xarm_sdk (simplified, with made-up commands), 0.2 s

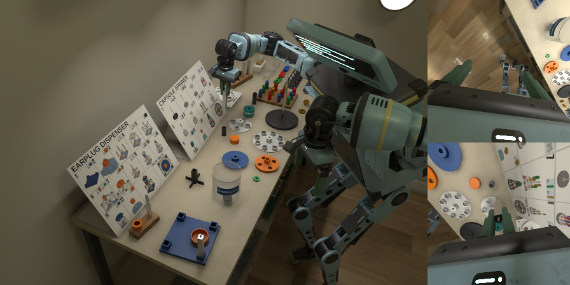R 433 -420 209, 0 0 -100, 71 -70 0, 15. L 397 290 357, 0 -1 -100, 0 -100 1, 110. Base. Camera 822 912 1048, -19 -75 -63, -97 24 1
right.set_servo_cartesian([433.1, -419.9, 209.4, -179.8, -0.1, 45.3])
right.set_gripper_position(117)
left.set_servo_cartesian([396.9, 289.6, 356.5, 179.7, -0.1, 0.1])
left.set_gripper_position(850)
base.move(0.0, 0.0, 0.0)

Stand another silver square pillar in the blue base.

right.set_servo_cartesian([433.9, -418.7, 209.8, -179.8, 0.1, 45.3])
right.set_gripper_position(50)
left.set_servo_cartesian([397.8, 291.1, 355.8, 179.6, 0.0, 0.1])
base.move(18.4, 20.2, 0.0)
